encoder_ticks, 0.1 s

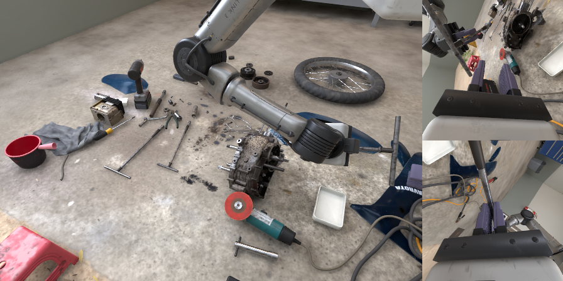R joints -16 42 -53 123 70 -67 -30, 40 -79 399, -54 66 -52, -69 0 72, 8. L joints -25 29 -30 107 -91 74 -172, 91 77 374, -41 -88 -26, -27 38 -88, 30. Torso joints 11. Base. Camera 542 -349 839, -73 -11 -68, -16 99 0
1866,2521,1448,3444,2840,1291,1705,8,1758,2379,1703,3271,1014,2890,88,30,11,0,0,2048

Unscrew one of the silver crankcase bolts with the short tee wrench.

1865,2524,1449,3445,2842,1292,1703,0,1757,2378,1702,3271,1013,2890,88,30,11,0,0,2048
